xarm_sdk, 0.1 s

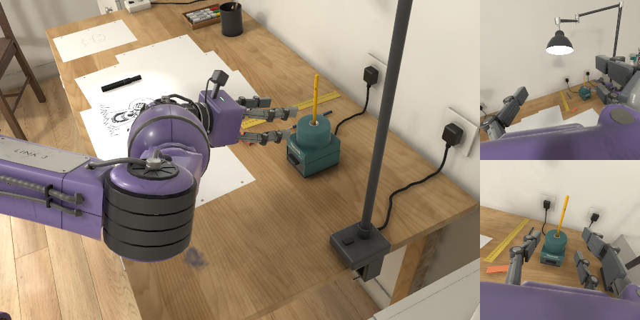R 544 -567 203, 71 -62 -33, -66 -75 0, 77. L 508 -111 533, 51 -86 -7, -86 -51 2, 128. Camera -174 -791 768, 67 29 -68, 33 -94 -8
right.set_servo_cartesian([544.1, -567.3, 202.9, -179.9, -70.7, -41.2])
right.set_gripper_position(514)
left.set_servo_cartesian([508.2, -110.8, 533.3, 166.1, -85.9, -45.5])
left.set_gripper_position(850)

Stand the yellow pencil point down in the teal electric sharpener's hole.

right.set_servo_cartesian([530.3, -553.8, 212.9, -179.8, -63.6, -41.2])
left.set_servo_cartesian([508.5, -110.9, 533.1, 166.1, -85.8, -45.4])
